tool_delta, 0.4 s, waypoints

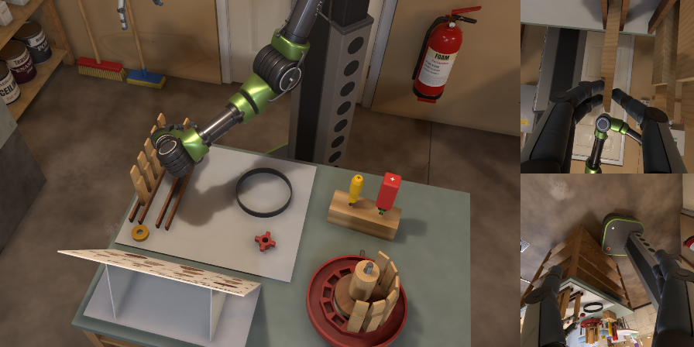R -395 1003 1430, 29 95 -11, 67 -12 73, 126, tips 0 -75 146, 12 74 147, -12 74 147. L -216 1084 990, 28 49 82, -95 3 30, 8, tips 0 14 146, 12 -11 147, -12 -11 147. Base. Camera 1233, 0 80 60, 100 0 0

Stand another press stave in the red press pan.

R500500500i500500500 L474495474500506502492t500486494i500510496m500507496 B500500500
